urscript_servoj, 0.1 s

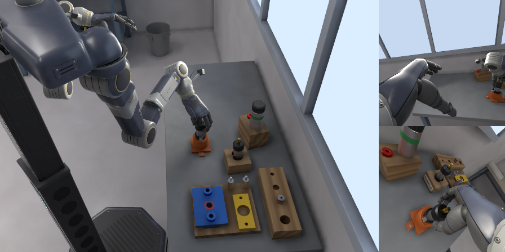R joints -21 20 -3 74 -34 -107 108, 448 -171 131, 0 1 -100, -2 -100 -1, 46, tips 14 16 125, 25 77 126, 6 78 126, -10 42 58, -22 41 53. L joints 63 10 -20 117 74 -97 -23, 403 232 381, 21 -61 -76, -87 23 -43, 96, tips 15 12 123, 21 -106 124, 4 -106 125, -13 -107 122, -28 -104 102. Torso joints 789. Base. Camera -222 -862 1085, 47 53 -71, 73 -68 -3
servoj([-0.3653, 0.3508, -0.0543, 1.2835, -0.5854, -1.8718, 1.8924]) # right
rq_move(132) # right
set_thumb([0.014, 0.016, 0.125]) # right
set_index([0.025, 0.077, 0.126]) # right
set_middle([0.006, 0.078, 0.126]) # right
set_ring([-0.010, 0.042, 0.058]) # right
set_little([-0.022, 0.041, 0.053]) # right
servoj([1.1071, 0.1775, -0.3483, 2.0342, 1.2902, -1.6900, -0.3965]) # left
rq_move(0) # left
set_thumb([0.015, 0.012, 0.123]) # left
set_index([0.021, -0.106, 0.124]) # left
set_middle([0.004, -0.106, 0.125]) # left
set_ring([-0.013, -0.107, 0.122]) # left
set_little([-0.028, -0.104, 0.102]) # left
set_torso([0.789])
set_base([0.000, 0.000, 0.0000])

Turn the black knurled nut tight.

servoj([-0.3095, 0.1843, -0.1274, 1.4816, -0.6211, -1.6483, 1.5245]) # right
rq_move(127) # right
set_thumb([0.015, 0.014, 0.125]) # right
set_index([0.024, 0.079, 0.126]) # right
set_ring([-0.010, 0.041, 0.063]) # right
set_little([-0.021, 0.040, 0.057]) # right
servoj([1.1075, 0.1767, -0.3481, 2.0354, 1.2901, -1.6902, -0.3965]) # left
set_base([0.000, 0.000, 0.0004])
